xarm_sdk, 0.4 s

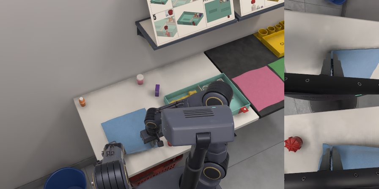R 308 -37 25, 0 0 -100, 0 100 0, 4. L 317 148 30, 35 -10 -93, 94 3 35, 3. Base. Camera -293 269 1274, 57 -24 -79, -42 -91 -2
right.set_servo_cartesian([308.4, -36.7, 25.5, 180.0, -0.1, 179.7])
right.set_gripper_position(28)
left.set_servo_cartesian([317.5, 148.3, 30.4, 159.3, 5.8, 89.4])
left.set_gripper_position(21)
base.move(0.0, 0.0, 0.0)

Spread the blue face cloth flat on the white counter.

right.set_servo_cartesian([303.6, -34.6, 20.3, 180.0, -0.2, 179.8])
right.set_gripper_position(0)
left.set_servo_cartesian([311.9, 151.2, 24.6, 161.2, 6.0, 89.7])
left.set_gripper_position(1)
base.move(0.0, 0.2, 0.0)
